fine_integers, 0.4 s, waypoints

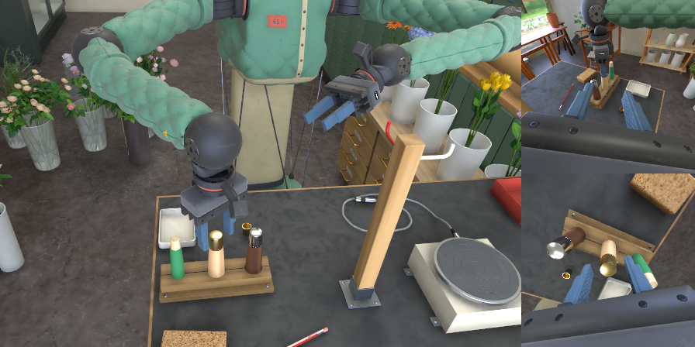R 969 -371 134, 0 1 -100, 51 -86 -1, 50. L 835 -144 284, 40 -85 -35, -91 -31 -27, 46. Camera 1499 -446 696, -76 22 -61, 23 97 6
96879,-37063,13419,-30169,-8346,-98,4967,83525,-14411,28385,17045,-14755,14334,4646

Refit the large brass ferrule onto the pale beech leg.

96818,-37026,19538,-30174,-8343,-96,4967,83462,-14390,28438,17038,-14757,14338,4646
